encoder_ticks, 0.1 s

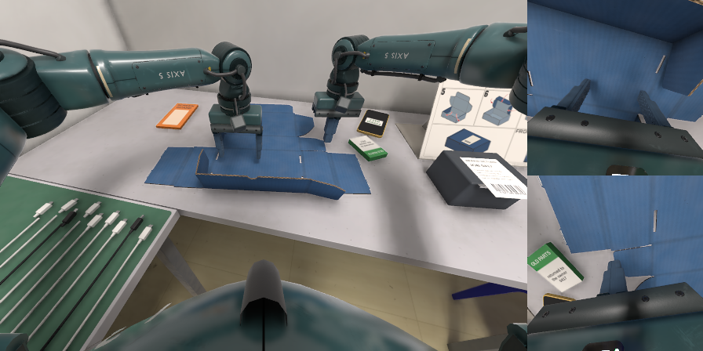R joints 110 22 -122 62 -61 79 -148, 588 -182 40, -1 1 -100, -1 100 1, 0. L joints 101 18 -100 78 -79 87 -125, 518 61 41, 0 0 -100, 6 100 0, 85. Torso joints 234. Base. Head 0 45. Camera 111 0 365, 71 0 -71, 0 -100 0
3294,2293,664,2749,1352,2949,359,0,3199,2254,916,2937,1154,3033,631,85,234,0,0,2048,2048,2560

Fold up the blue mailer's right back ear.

3289,2300,662,2725,1347,2958,344,0,3197,2254,916,2936,1155,3033,630,85,234,0,0,2048,2048,2560
